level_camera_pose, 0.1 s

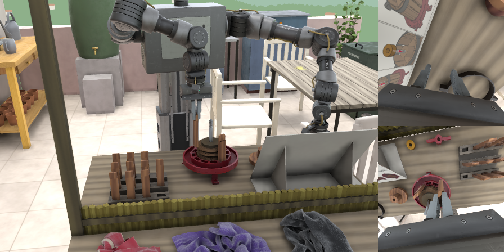R 18 517 1257, 0 100 0, -98 0 -19, 8. L 525 752 1367, 0 100 0, -34 0 94, 48. Base. Camera 802, -1 41 91, 100 2 0
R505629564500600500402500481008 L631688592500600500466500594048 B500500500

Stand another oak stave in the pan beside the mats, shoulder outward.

R508626568500600500407500464000
